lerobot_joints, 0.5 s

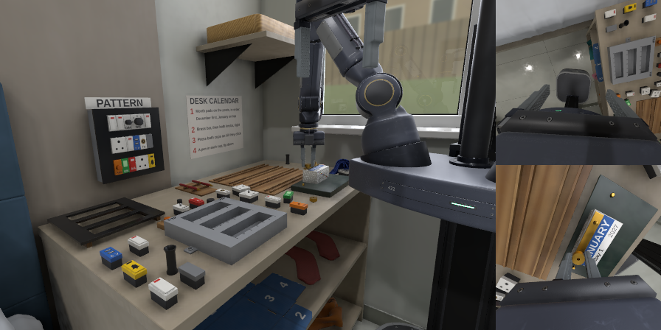R joints 53 16 -46 130 38 23 2, 41 -480 871, 0 0 -100, -75 66 0, 23. L joints -42 36 -5 73 -13 84 41, 444 -34 1147, 0 0 -100, 0 -100 0, 110. Torso joints 552. Base. Camera 777 249 1093, -53 -82 -21, -84 54 -3
{"right_j1.pos": 53.4, "right_j2.pos": 16.1, "right_j3.pos": -45.9, "right_j4.pos": 129.8, "right_j5.pos": 37.7, "right_j6.pos": 22.6, "right_j7.pos": 2.4, "right_grip.pos": 21, "left_j1.pos": -42.2, "left_j2.pos": 36.2, "left_j3.pos": -5.1, "left_j4.pos": 73.0, "left_j5.pos": -12.8, "left_j6.pos": 83.6, "left_j7.pos": 40.6, "left_grip.pos": 100, "t1.pos": 552.4, "forward.pos": 0.0, "left.pos": 0.0, "turn_left.pos": 0.0}

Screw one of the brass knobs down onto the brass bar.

{"right_j1.pos": 42.1, "right_j2.pos": 20.9, "right_j3.pos": -60.0, "right_j4.pos": 129.7, "right_j5.pos": 50.0, "right_j6.pos": 27.2, "right_j7.pos": 50.9, "right_grip.pos": 12, "left_j1.pos": -42.1, "left_j2.pos": 36.3, "left_j3.pos": -5.1, "left_j4.pos": 73.0, "left_j5.pos": -12.8, "left_j6.pos": 83.6, "left_j7.pos": 40.6, "left_grip.pos": 100, "t1.pos": 552.6, "forward.pos": 0.1, "left.pos": -0.1, "turn_left.pos": 0.0}
